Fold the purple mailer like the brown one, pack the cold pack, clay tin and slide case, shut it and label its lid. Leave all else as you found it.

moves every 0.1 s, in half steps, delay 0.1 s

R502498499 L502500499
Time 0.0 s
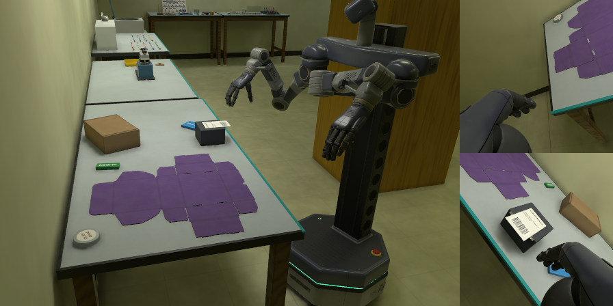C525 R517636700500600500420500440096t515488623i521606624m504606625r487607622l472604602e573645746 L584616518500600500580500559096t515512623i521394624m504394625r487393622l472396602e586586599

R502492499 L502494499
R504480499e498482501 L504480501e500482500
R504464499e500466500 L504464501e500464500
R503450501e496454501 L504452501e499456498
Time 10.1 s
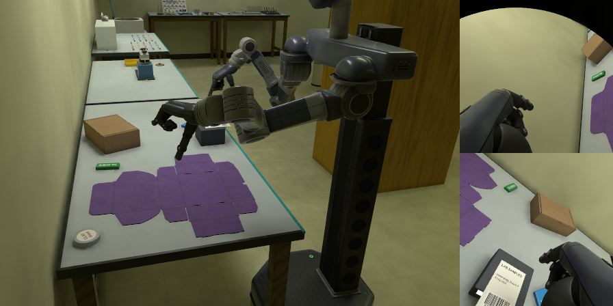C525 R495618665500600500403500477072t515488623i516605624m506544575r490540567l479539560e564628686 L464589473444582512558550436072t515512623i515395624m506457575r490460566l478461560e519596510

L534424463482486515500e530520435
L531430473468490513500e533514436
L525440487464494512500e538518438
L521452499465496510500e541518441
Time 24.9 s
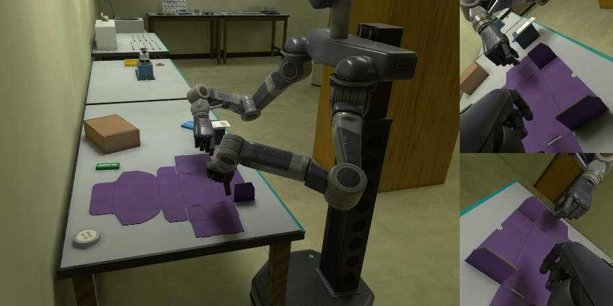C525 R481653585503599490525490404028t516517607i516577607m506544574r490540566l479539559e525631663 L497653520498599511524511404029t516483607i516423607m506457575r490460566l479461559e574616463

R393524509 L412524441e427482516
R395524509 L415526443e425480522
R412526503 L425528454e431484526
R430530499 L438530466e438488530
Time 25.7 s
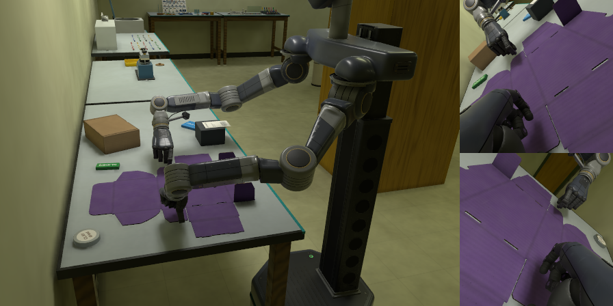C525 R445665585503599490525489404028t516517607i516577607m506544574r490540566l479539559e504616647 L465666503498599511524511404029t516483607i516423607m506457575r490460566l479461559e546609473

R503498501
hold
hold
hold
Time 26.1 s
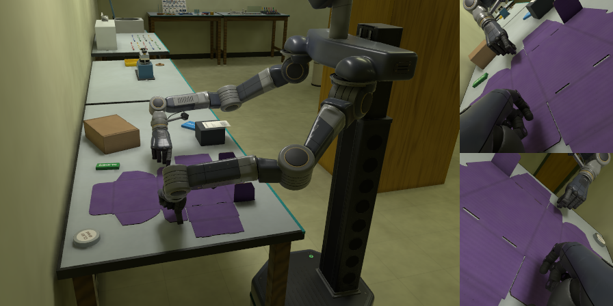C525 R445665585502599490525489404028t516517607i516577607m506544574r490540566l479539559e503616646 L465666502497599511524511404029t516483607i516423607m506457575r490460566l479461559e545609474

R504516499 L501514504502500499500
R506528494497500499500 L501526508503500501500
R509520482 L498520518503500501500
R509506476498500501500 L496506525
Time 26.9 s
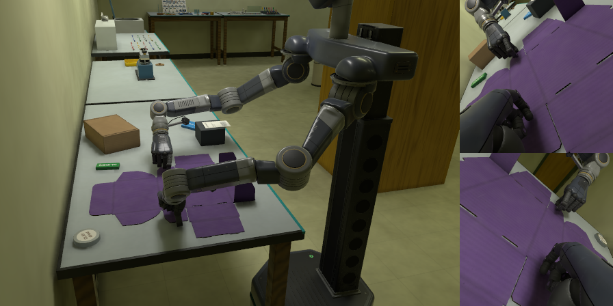C525 R445669582503599487524486404031t517514608i516577607m506544574r490540566l479539559e504617644 L464669505497599514524514404032t517486608i516423607m506457575r490460566l479461559e544611476

R505480496465498491500t499504498 L503482508535500509500t499495498
R505472496465498491500t499505498 L504476507536502511500
R506464494472498493500 L501464510528502507500t498494497
R508458487482498496500t499506497 L500458517518502504500t498493497
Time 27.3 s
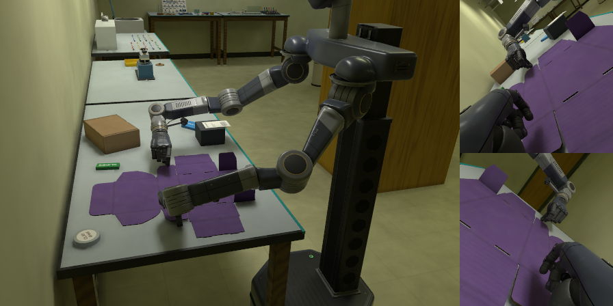C525 R445664582509593464522463410031t517514607i516577607m506544574r490540566l479539559e504619643 L464665505491593536523537410031t517486608i516423607m506457575r490460566l479461559e544614478

R509458478489498498500 L498458526512502504500
R511464471490500497500t499505498e497496499 L497462533510502503500e499496498
R514470466490500497500 L492470539509502501500
R513480464t499501499 L491478541
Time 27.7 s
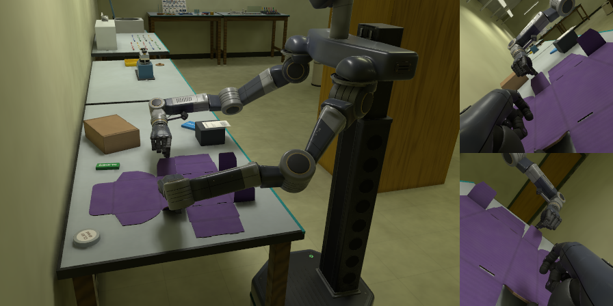C525 R446656580510590458522457413026t516519606i516577607m506544574r490540566l479539559e504618644 L464656508489590543522544413026t515481606i516423607m506457575r490460566l479461559e545613477

R513490458t500499500 L490490546
R515500452503498501500t500498501 L490502550497500499500t500502501
R516514448507498502500t500496502 L488516553495500498500t500504502
R514528449506500500500t500494502 L487528553495500498500t501507502
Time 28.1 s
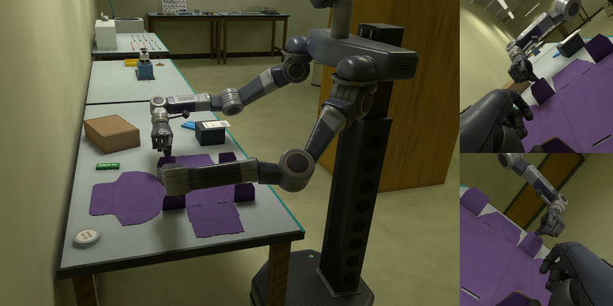C525 R449651570509590457523456413021t515524604i516577607m506544574r490540566l479539559e504619643 L461651517489590543522544413020t515475604i516423607m506457575r490460566l479461559e545614477

R515536451499500496500t501490503 L486530551504500499500t501508502
R515518457486500496500t501495501 L490516546514500504500t501504501e490512520
R516522467477500495500 L498522537522500507500
R513532476473500495500 L498532526526500508500t501502500
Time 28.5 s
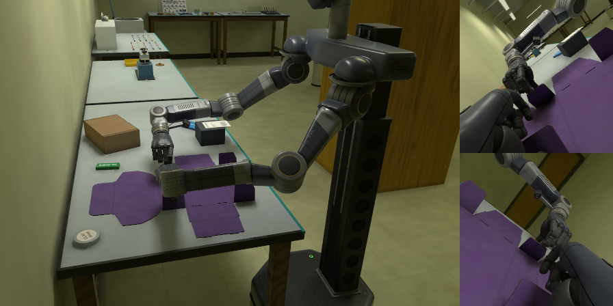C525 R451657560512588453522452415030t516516607i516577607m506544574r490540566l479539559e505622638 L458657528489587547521549415029t516484607i516423607m506457575r490460566l479461559e542617482

R508538487482500496500 L500538517518500504500
R502530495495500498500 L500530506503500501500t500501500
R499496504511500502500 L504496494487500498500
R497472516526500508500t500500499 L507470485472500493500
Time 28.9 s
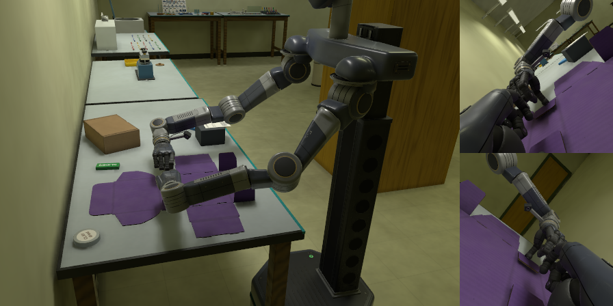C525 R452663557514583446520444420030t516516607i516577607m506544574r490540566l479539559e506623632 L458663531487583554520556419029t517484607i516423607m506457575r490460566l479461559e540620487

R494460525536500511500e485474537 L507458472461500490500
R496462531542500511500 L512462466454500488500t500499500
R495468535542500511500t500501499 L513462464456500488500
R495470535539500510500t500501500 L515462463463500490500e493444473
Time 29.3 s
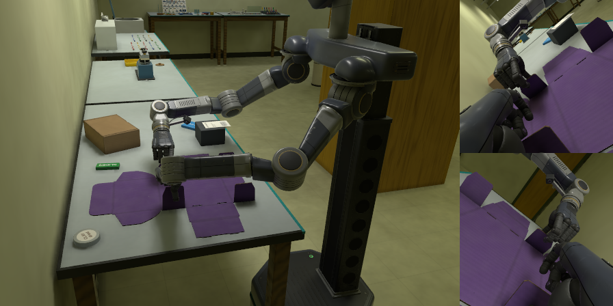C525 R450656563507595471524470408029t516516607i516577607m506544574r490540566l479539559e504619639 L460656523494596527523528407030t516484607i516423607m506457575r490460566l479461559e542613479

R507464525530500509500 L531466460475500494500e512460466
R525462511521500506500 L550474455487500498500e537484460
R558476491516500505500 L572488444496500499500e561504456
R586494473514500504500 L586500437e576516457
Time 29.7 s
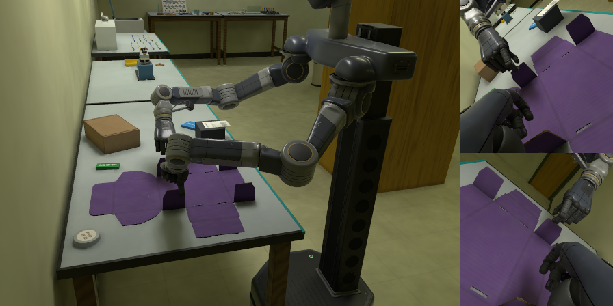C525 R453649568502600492524492403028t516517607i516577607m506544574r490540566l479539559e501613644 L468649513497599510524511404029t516484607i516423607m506457575r490460566l479461559e546605471

R585512471511500502500 L592506435e583520463
R566524477509500501500 L590508435e583520471
R538540489504500501500 L581516440e574520481
R514556497 L567524449e560518490
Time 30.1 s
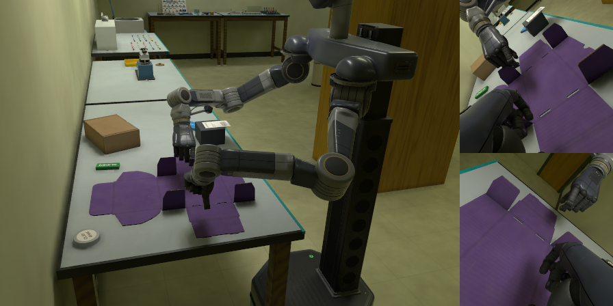C525 R469653563500600500524500403028t516517607i516577607m506544574r490540566l479539559e504618647 L487651498497599511524511404029t516484607i516423607m506457575r490460566l479461559e565609462

R501562502 L550538462e542518498
R501558502 L535548471e527518504
R501534502 L529554473
R501510502 L526550476
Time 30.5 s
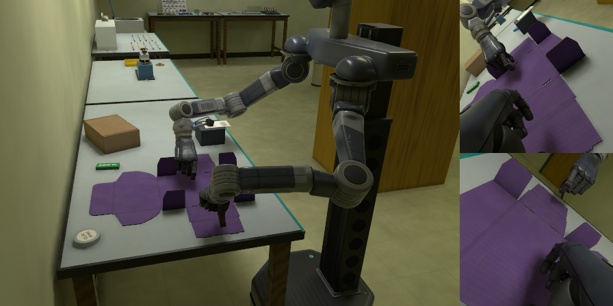C525 R469665563500600500524500403028t516517607i516577607m506544574r490540566l479539559e508623646 L497660489497599511524511404029t516484607i516423607m506457575r490460566l479461559e576613461

L518530485
hold
hold
hold
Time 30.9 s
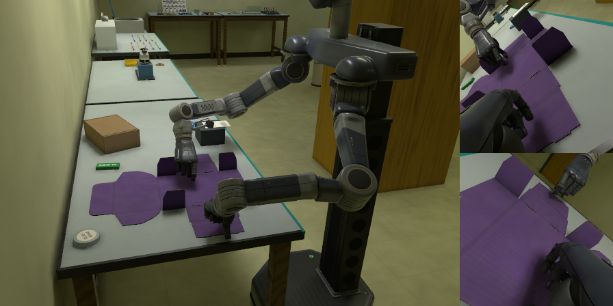C525 R469666563500600500524500403028t516517607i516577607m506544574r490540566l479539559e508623646 L500666486497599511524511404029t516484607i516423607m506457575r490460566l479461559e579617462

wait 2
L501498502
hold
L501498504
hold
L501498502
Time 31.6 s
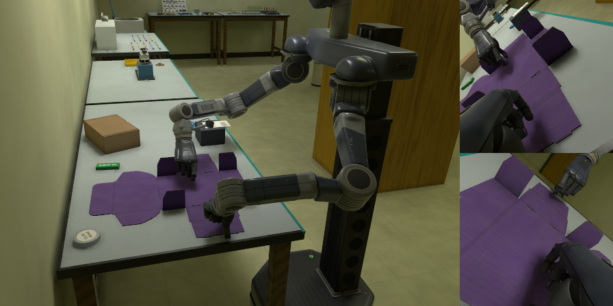C525 R469666563500600500524500403028t516517607i516577607m506544574r490540566l479539559e508623646 L499666487497599511524511404029t516484607i516423607m506457575r490460566l479461559e579616462

R503500501 L501500502
R503510501 L502508499
R502520499 L503516501
R502524499 L502516506502500499500
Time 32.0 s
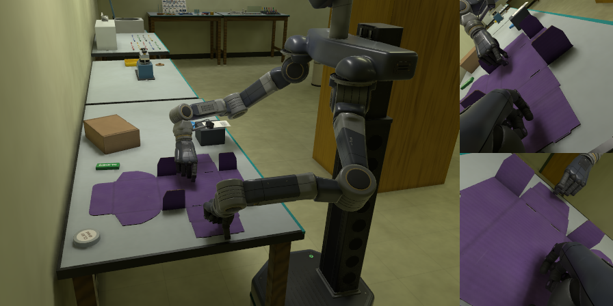C525 R469667563500600500524500403028t516517607i516577607m506544574r490540566l479539559e509624646 L499667486497599511524511404029t516484607i516423607m506457575r490460566l479461559e579617462

R502522499 L498514513503500501500
R503514501 L495508523
L495504527
Ri500500501 L494504521
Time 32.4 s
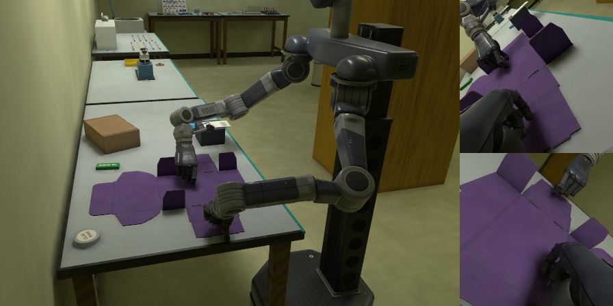C525 R469669562499600500524500403028t516517607i516577607m506544574r490540566l479539559e509625645 L499669490497599512524512404029t516484607i516423607m506457575r490460566l479461559e579619464

Rt500499500 L498502511504500501500t500499499
L499496509518500502500e499506503
L500486506530502507500t499497499e499510504
Ri500501501 L501480504535502509500
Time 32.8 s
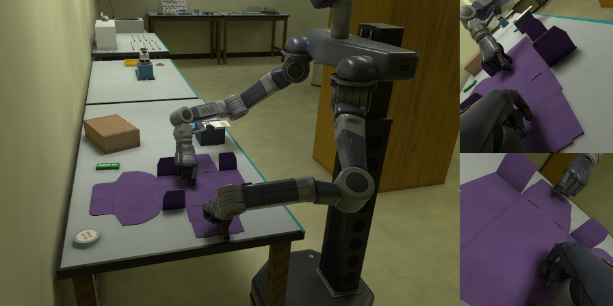C525 R469669562499600500524500403028t516517607i516576607m506544574r490540566l479539559e509625645 L498668490496598519524519405031t517485607i516423607m506457575r490460566l479461559e578619464

L501476504537500510500t499496498
Ri499502501 L499474504537500510500
L498472507535502509500t499495498
Ri499502502 L498468511533502510500
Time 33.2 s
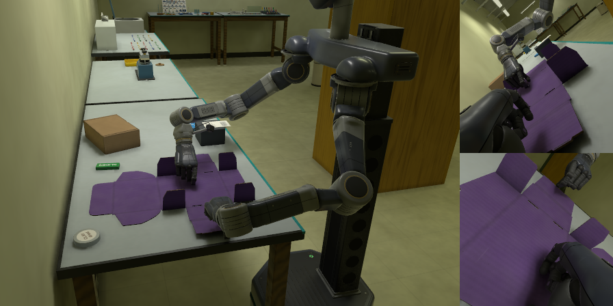C525 R469669562499600500524500403028t516517607i516576607m506544574r490540566l479539559e509625645 L499663490489589544522545414030t517484607i516423607m506457575r490460566l479461559e578623466

Ri499503502 L497462516530502509500
L495456523516502503500t498497499e497498499
L492452532497500499500e505488490
L490448537486500496500
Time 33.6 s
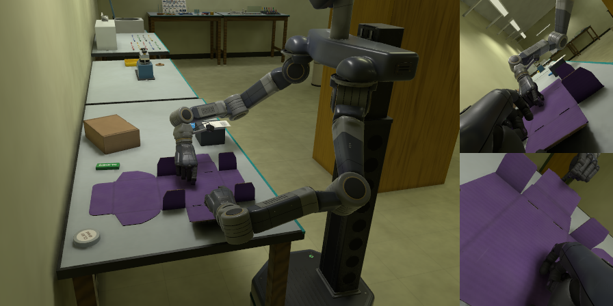C525 R469669562500600500524500403028t516517607i516576607m506544574r490540566l479539559e509625645 L498654493486581557520558421026t516481606i516423607m506457575r490460566l479461559e577624467

L491450541479500494500t499501500
Ri499503502 L488454551479500494500t501503501
L485460562481500494500
Ri499504502 L484466569484500495500e480478490
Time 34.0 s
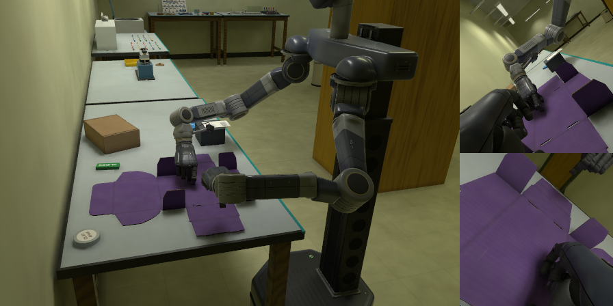C525 R469669562500600500524500403028t516517606i516576607m506544574r490540566l479539559e509625645 L495644503489589544522545413027t516482606i516423607m506457575r490460566l479461559e578620465

L482470572486500496500e473476490
L482474572489500498500e469484496
L482480572e467490503
L482488572
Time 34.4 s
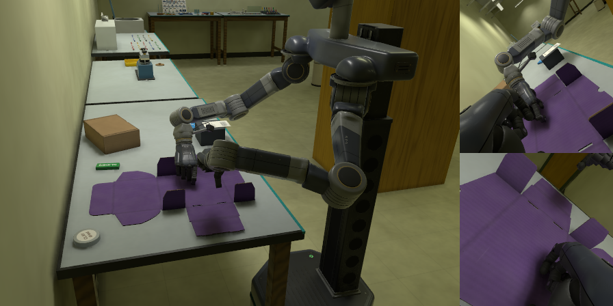C525 R469669562500600500524500403028t516517606i516576607m506544574r490540566l479539559e509625645 L492638518492594534523535409028t516483607i516423607m506457575r490460566l479461559e573616463

L482496572503500501500
L482508570505500502500
Rt501499501 L482514570510500503500e476518521
Ri499505503 L482518570510500503500e476520523
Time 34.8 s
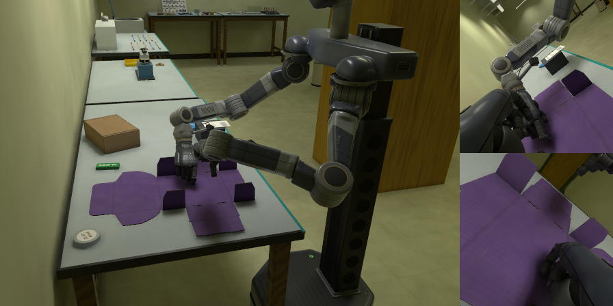C525 R469669562500600500524500403028t516517606i516576607m506544574r490540566l479539559e509625645 L488639533491593537522538410028t516483607i516423607m506457575r490460566l479461559e566617466

L483518563510500503500e479522524
L490512539
Ri499505502
hold
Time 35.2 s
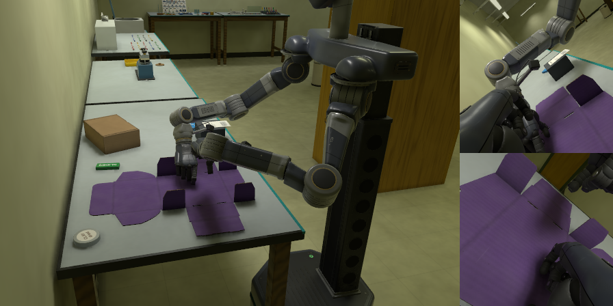C525 R469669562500600499525499403028t516517607i516576607m506544574r490540566l479539559e509625645 L485642545490590541522543412028t516483607i516423607m506457575r490460566l479461559e562621471

hold
hold
Ri499506502
Rt500498500 L499502498
hold
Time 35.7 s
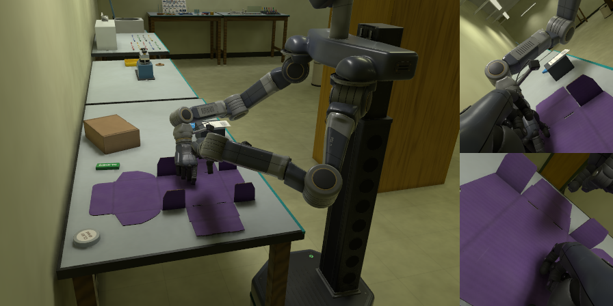C525 R469669562500600499524500403028t516517607i516577607m506544574r490540566l479539559e509625645 L485642544490590542521543412028t516483607i516423607m506457575r490460566l479461559e562621471

hold
hold
L513502458493500498500
L524506416486500496500e533482472
L528506397484498495500e536476469
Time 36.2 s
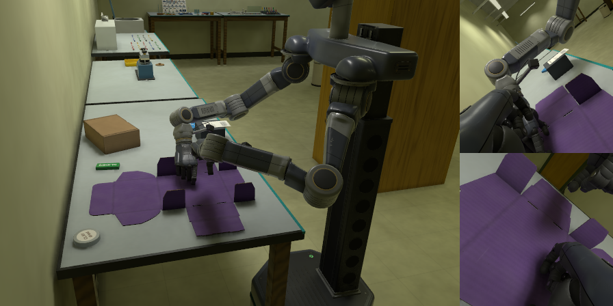C525 R469669562500600499524499403028t516517607i516577607m506544574r490540566l479539559e509625645 L486642541491591540522541411028t516483607i516423607m506457575r490460566l479461559e563621470

L528506397484500495500e533474472
L527506400484500495500e529474475
L526508402484500495500e526474478
L526508402484500495500e524472479
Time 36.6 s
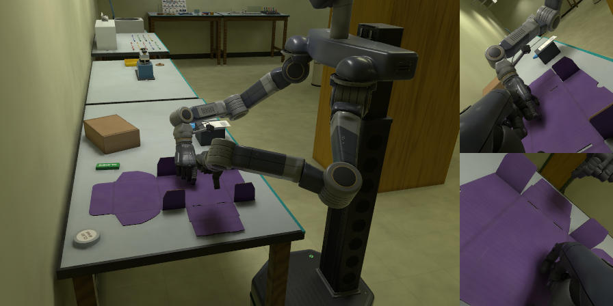C525 R469669562500600499524500403029t516517607i516577607m506544574r490540566l479539559e509625645 L492644518493596528523529407028t516483607i516423607m506457575r490460566l479461559e571615463

Rt501499500 L527506400484502495500e521472480
L527506400484502495500e519472483
Ri499504503 L523510407484500495500e516476486
L517528439488500496500e511490494
